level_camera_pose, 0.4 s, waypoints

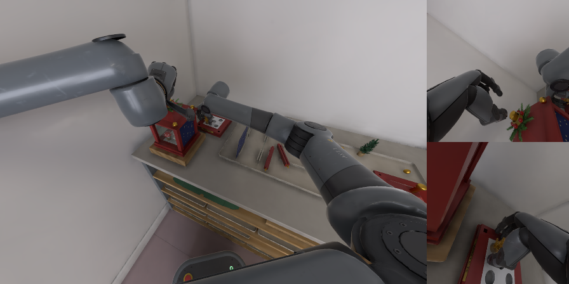R -39 474 613, 12 99 7, -69 3 72, 48, tips 16 16 124, 27 84 124, 6 76 125, -13 41 63. L -142 212 432, -24 72 66, -13 64 -75, 17, tips 17 -23 124, 25 -69 125, 6 -44 75, -13 -40 67. Base. Camera 516, 0 72 69, 100 0 0
R490619403512599507431503572048t500500500i500500500m500500500r500500500 L465553358476572566487564425017t500500500i500500500m500500500r500500500 B500500500

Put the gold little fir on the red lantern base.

R490615403512599507431503572044i499493501r500499503 Lt500500499r500501500
